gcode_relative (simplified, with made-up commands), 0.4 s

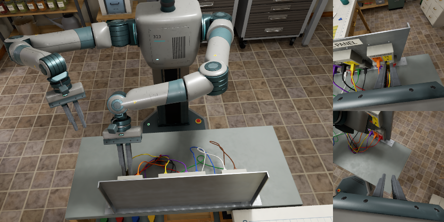R 526 -384 227, 29 11 -95, 34 -94 0, 22. L 709 -194 172, 57 0 -82, 0 -100 0, 11. Base. Camera 1130 -25 1002, -64 -1 -77, 4 100 -5

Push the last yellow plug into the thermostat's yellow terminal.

T1 G91 G1 X-0.4 Y0.0 Z0.2
T2 G91 G1 X18.1 Y0.4 Z0.1 A0.0 B0.0 C0.0 S0.4
